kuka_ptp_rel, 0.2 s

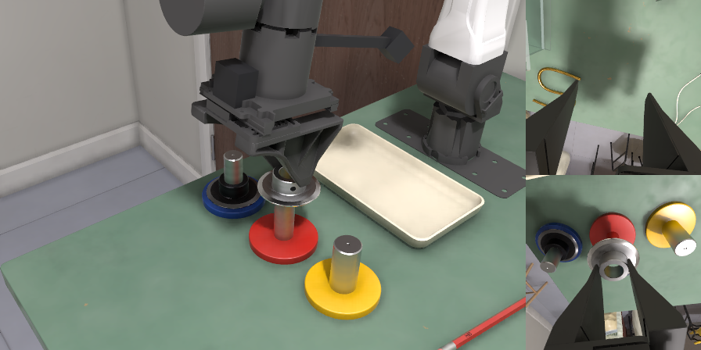R joints 0 0 111 60 90 -2, 322 -300 89, 15 0 -99, -4 100 -1, 31. L joints -1 27 72 83 86 1, 399 291 117, -4 -8 -100, -3 100 -8, 75. Camera 623 33 412, -50 -63 -60, -79 62 1

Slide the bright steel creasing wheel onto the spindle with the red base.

R: PTP_REL {A1 0.00, A2 0.43, A3 0.00, A4 -0.40, A5 0.00, A6 0.00}
R: GRIP(21.2)
